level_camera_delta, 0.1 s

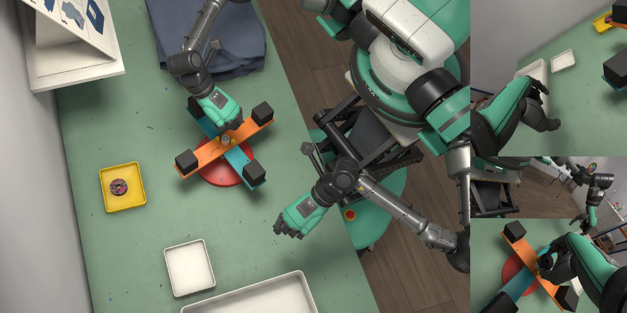R 31 1168 640, 1 100 0, 85 -1 -53, 18, tips 15 24 124, 16 69 125, 6 45 63, -10 42 56, -22 41 51. L 191 1214 393, 0 100 0, 81 0 59, 40, tips 15 -9 125, 15 -84 126, 7 -43 74, -10 -40 66, -21 -39 60. Camera 1369, 4 91 42, 100 -5 0

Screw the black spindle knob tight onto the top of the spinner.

R489513466500488501485t501515496i502486496m500500501r500500500l500500500 L500500500500500500500t500500500i500499500m500499499r500500500l500500500
